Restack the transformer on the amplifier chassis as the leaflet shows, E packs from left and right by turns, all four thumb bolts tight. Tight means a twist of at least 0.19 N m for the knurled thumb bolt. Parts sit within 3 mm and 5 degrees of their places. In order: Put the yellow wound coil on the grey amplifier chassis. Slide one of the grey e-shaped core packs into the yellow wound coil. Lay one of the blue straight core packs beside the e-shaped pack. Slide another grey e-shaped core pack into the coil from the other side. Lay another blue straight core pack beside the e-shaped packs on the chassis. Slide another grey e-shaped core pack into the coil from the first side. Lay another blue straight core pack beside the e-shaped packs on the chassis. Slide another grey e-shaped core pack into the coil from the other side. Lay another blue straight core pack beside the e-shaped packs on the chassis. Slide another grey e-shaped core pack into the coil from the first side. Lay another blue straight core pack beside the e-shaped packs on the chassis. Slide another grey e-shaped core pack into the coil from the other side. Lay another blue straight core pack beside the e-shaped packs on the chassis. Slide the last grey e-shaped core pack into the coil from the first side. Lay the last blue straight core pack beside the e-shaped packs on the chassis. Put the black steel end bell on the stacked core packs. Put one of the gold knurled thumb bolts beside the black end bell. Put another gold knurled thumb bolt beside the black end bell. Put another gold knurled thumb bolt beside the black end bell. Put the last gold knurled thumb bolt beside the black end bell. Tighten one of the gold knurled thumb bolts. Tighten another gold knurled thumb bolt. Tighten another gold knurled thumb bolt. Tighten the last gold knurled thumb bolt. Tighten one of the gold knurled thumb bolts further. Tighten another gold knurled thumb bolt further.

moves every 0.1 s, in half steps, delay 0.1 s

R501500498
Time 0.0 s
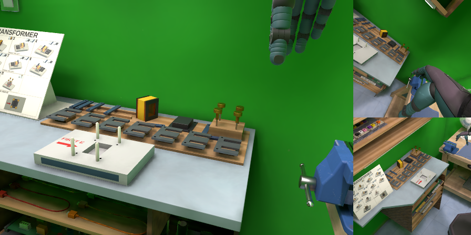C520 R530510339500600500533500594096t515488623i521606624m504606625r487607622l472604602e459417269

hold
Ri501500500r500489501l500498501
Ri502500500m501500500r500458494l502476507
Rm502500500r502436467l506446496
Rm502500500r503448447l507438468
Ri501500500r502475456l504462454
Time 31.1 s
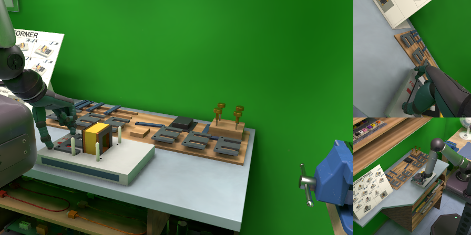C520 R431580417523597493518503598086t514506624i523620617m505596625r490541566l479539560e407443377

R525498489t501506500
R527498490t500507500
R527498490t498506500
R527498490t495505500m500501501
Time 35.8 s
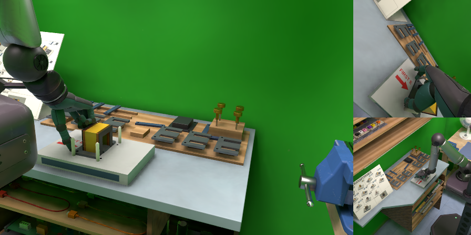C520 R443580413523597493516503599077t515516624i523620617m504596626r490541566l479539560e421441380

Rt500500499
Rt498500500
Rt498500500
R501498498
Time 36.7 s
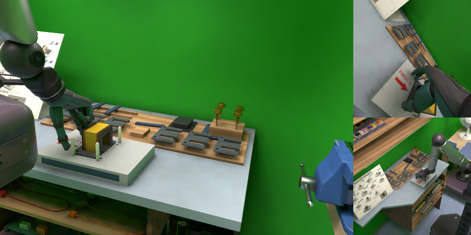C520 R441577413522597492519503598073t515507625i524596625m506593625r490541566l479539560e418439377

R531400527503504505500i500496500
R562418555504506512500i500497500
R590450583505508516500t500501500i500501500m500499500
R607476597507510517500t500508500i500498500m500496499r500500498l500500499
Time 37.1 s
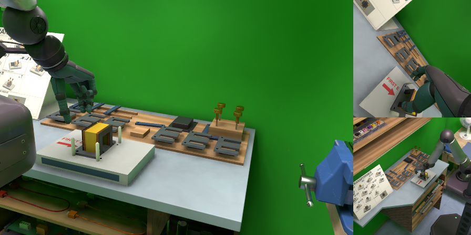C520 R444561418520598493521503598068t515506625i523590626m506588625r490541566l479539560e419428363

R612494601509510518500t500501500i500499500m500498500r500499500l500500499
R610506600509510518500t500507500i500495500m500496500r500500498l500500498
R603528594509510518500t500496500i500499500m500502501r500500501l500500501
R592552584507508517500m500503500
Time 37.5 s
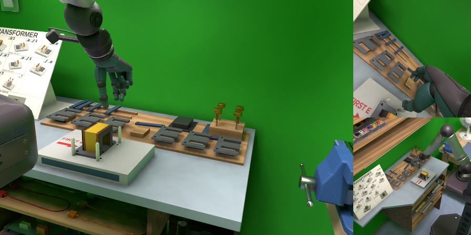C520 R463559436509600496526501597062t515510625i523588626m506585625r490540565l479539559e441431368

R568578563506506513500
R544588540506504508500
R520578517
R506558506
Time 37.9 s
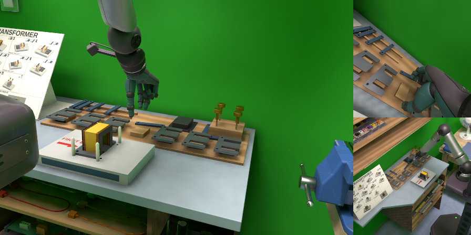C520 R477571449500600499530501595066t515507625i523588626m506588625r490540566l478539560e460444377

R500532500
hold
hold
hold
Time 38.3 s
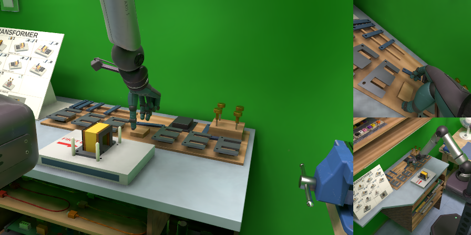C520 R477578450500600500530500595066t515507625i523588626m506588625r490540566l478539560e464450380

hold
hold
R499500497
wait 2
R498512499500502500500
R496526499
R496534499
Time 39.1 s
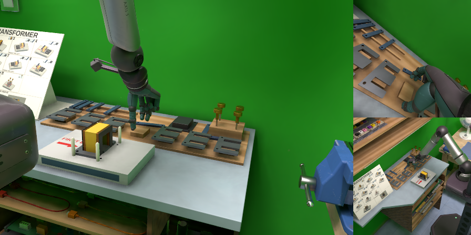C520 R477579450500600500531500595066t515507625i523588626m506588625r490540566l478539560e464450380

R499530497
R501518498
hold
hold
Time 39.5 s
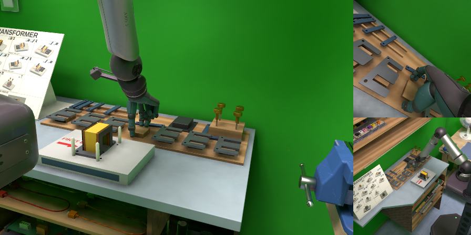C520 R477585450500600500531500595066t515507625i523588626m506588625r490540566l478539560e465454383

hold
Rt500510500i500489500m500488500
hold
Rt500510500i500490500m500489500
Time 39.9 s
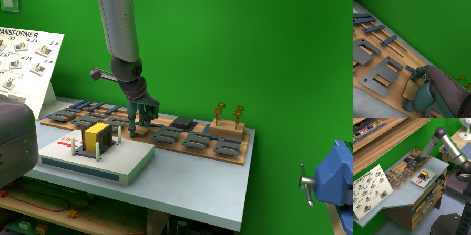C520 R477585450500600500531500595056t515511625i523582626m506582625r490540566l478539560e465455383

Rt500498500m500496500
Rt500507499i500496499m500496499r500500499l501500499
Rt501517497i499492499m500492498r500500497l501500497
Rt502526494i499488497m499488496
Rt502524495i499488498r500500497l501500497
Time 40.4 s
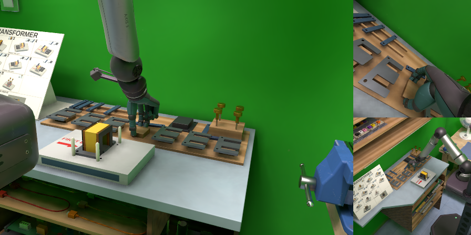C520 R477585450500600500531500595047t515515625i523577626m507577625r490540564l479539558e465455383

Rt502525494i499485497m499485496r500500497l501500497
Rt502523495i499486498m500486497
Rt501522496i499487498m500487497r500500497l500500498
Rt501521496i499488498m500488497r500501497l500500498
Rt501519497i499489499m500489498l500500498
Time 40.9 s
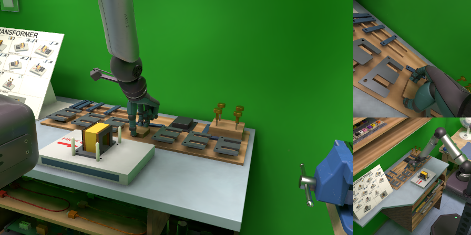C520 R477585450500600500531500595046t515515624i524577625m506577625r490540561l479539555e466455383

Rt501517498i499490499m500490498r500501497l500501498
R498498493t501515498i499491499m500491498
R497498489t501514498i499492499r500501498
R496498482t501513498m499492498l500501499
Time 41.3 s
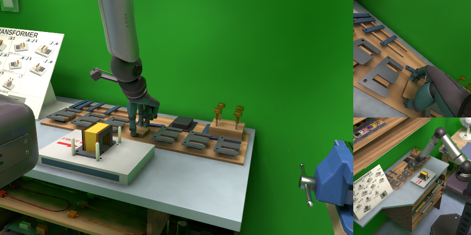C520 R477585450500600500531500595047t515515625i524577626m507577626r490541557l479540552e465455383

R493498477r500501499
R491498472t501513498i499489498m499489497r499501499l500501499
R491498470t501514498m500488497
R492498472t502515498i499488498l500501500
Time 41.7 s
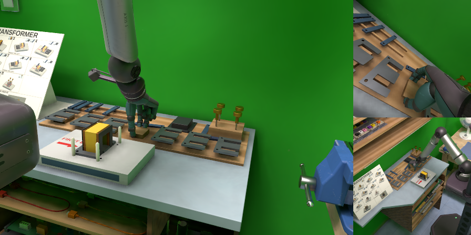C520 R476585448500600501531500595047t515516624i523578626m506579626r490542556l478541551e466454382

R494498475m500487497r500501500
R494498481
hold
hold
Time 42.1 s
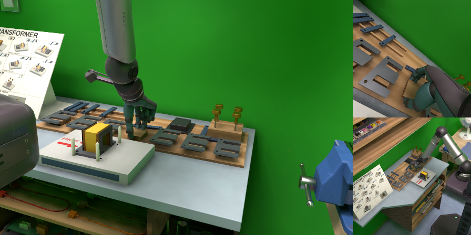C520 R475585445500600500531500595047t514516624i524578626m507578626r490543556l478542551e467453381

hold
R499498496t502511499i499491499m499491498
R500498500t501504500i500497500m500497500
Rt500499500i500501500m500501500
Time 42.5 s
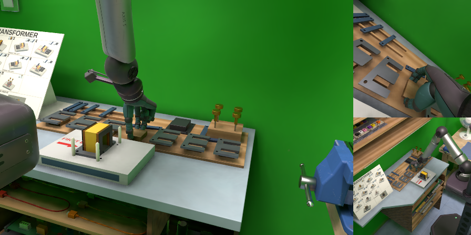C520 R475585444500600500531500595047t514516625i524578626m506579626r490543556l478542551e467453381

Rt500497500i500503500m500503500
Rt500496500i500505500m500505500
Rt501487499i500513499m500512499r500498503l501498502
Rt501490500i500509500m500509500r500499503l500499503
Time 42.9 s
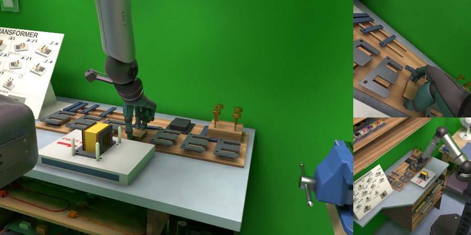C520 R475585445500600500531500595055t514512625i524582626m507583626r490543556l478542551e466453381

Rr500498506l501498506
Rt500499500r500500504l500499503
R501496498t500494500i500506500m500506500l501498503
R501476498t500484498i500513499m500516499r500500502l501499503
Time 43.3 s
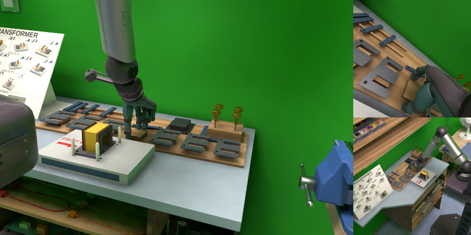C520 R475585445500600500531500595072t515503624i524590626m507591626r490541562l478539556e466453381

R497452501r500500502
R482434521500498500500r500500502
R463432549500496500500t500497500i500504499r500500502
R437452582500494500500
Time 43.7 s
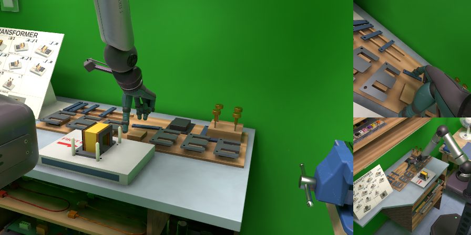C520 R473577447500600500531500595096t515488623i524603625m507606625r490541564l479539559e463448379

R418476607501490498500r500499501
R404494622501490498500i500501500r500499501
R404500624501490498500
R411502614500490500500
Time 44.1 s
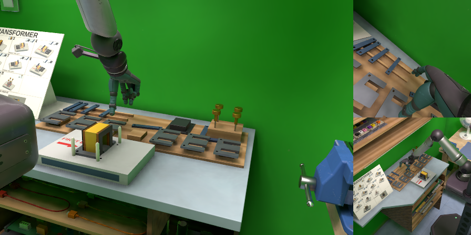C520 R459573466500600500525500597096t515488623i524606624m507606625r490540566l479539559e445449386

R423508597500490500500
R449520565
R473530535
R492526512
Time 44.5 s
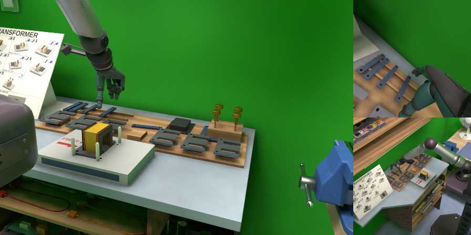C520 R446575482500600499520501598096t515488623i524606624m507606625r490540566l479539559e430459394

hold
hold
hold
hold
hold
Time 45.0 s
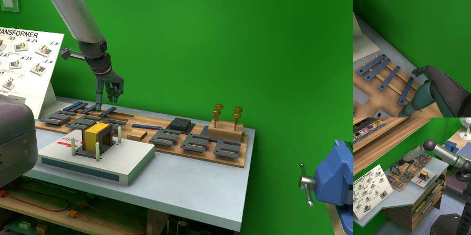C520 R446578483500600499520500598096t515488623i524606624m507606625r490540566l479539559e429463396

hold
R503498497
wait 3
Rt500508501i498509496m497507499
hold
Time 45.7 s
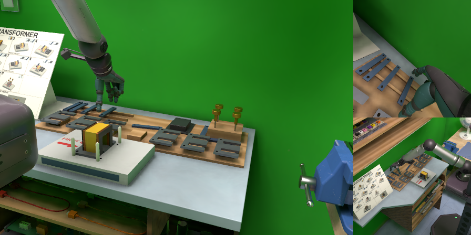C520 R446578483500600499520500598096t515488623i524606624m507607625r490540566l479539559e429463396

Rt500504501i499509496
Rt499496499i500506497
Rt499495500
Rt499496499
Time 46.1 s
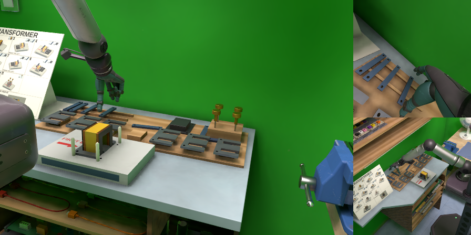C520 R446578483500600499520500598096t514491624i522617619m504613624r490540566l479539559e429463396

Rt500499500
Rt500501500
Rt500502501
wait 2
R501512498502500501500t501504500
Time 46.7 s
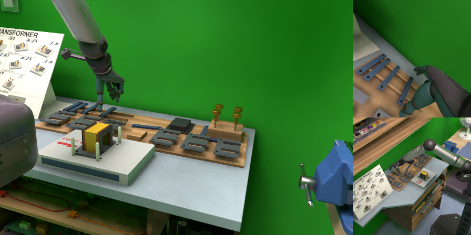C520 R446578483500600499520500598096t514492624i522618619m504613624r490540566l479539559e429463396

R499526497
R499534497t501504500
R498528499
R501518498
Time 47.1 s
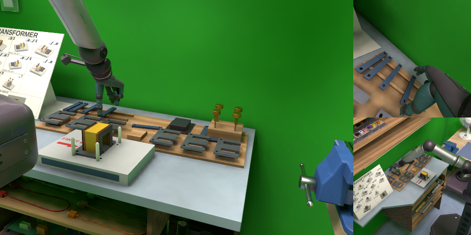C520 R445582484500600500520500598096t515496624i522618619m504613624r490540566l479539559e430465397

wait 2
R501498496
hold
Rt500511500m500491501
Rm500487502
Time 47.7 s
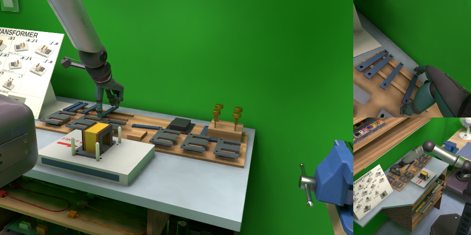C520 R445584483500600500520500598096t515497624i522618619m504613624r490540566l479539559e430467398

Rm500488502
Rt499509500m501487502
Rt498511501m501487502
Rt497511501
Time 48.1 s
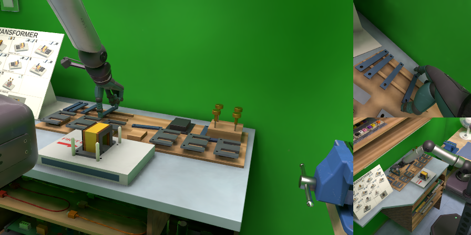C520 R445584483500600500520500598096t515502624i522618619m504608625r490540566l479539559e430467398

Rt497512502
Rt497512502
hold
hold
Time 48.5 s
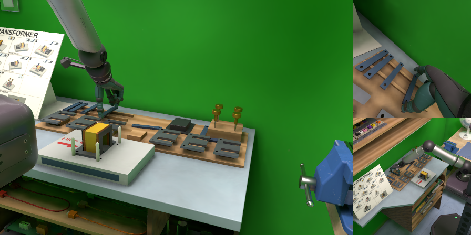C520 R445584483500600500520500598096t513501625i522618619m504607625r490540566l479539559e430467398

hold
R501480496
R503456492502500501500
R506420481
R513398460503500503500
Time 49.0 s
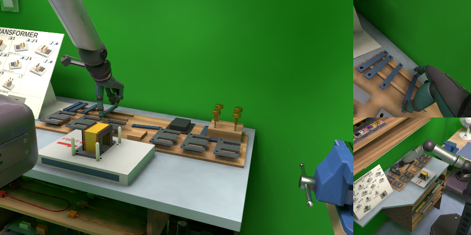C520 R445581483500600500520500598096t512501626i522618619m504607625r490540566l479539559e430464396

R524398424502500507500
R536416388503500511500
R545448361504500514500
R549474348503500516500
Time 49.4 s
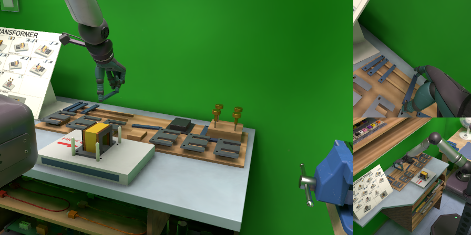C520 R449565472497600502521499598096t512501626i522618619m504607625r490540566l479539559e438447386

R548492343503500516500
R547498343505500516500
R545500342505500516500
R547500341505500516500e650510354
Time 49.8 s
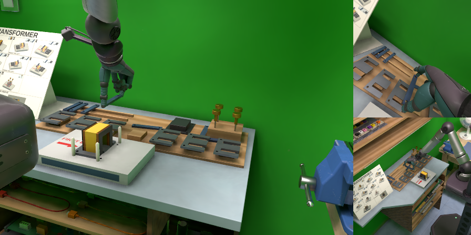C520 R457562445488599505521498598096t512501626i522618619m504607625r490540566l479539559e465438367

R547504343505500516500e640524342
R545514348505500516500e626542338
R536540375504500514500e611566371
R527566408503502511500e595584412
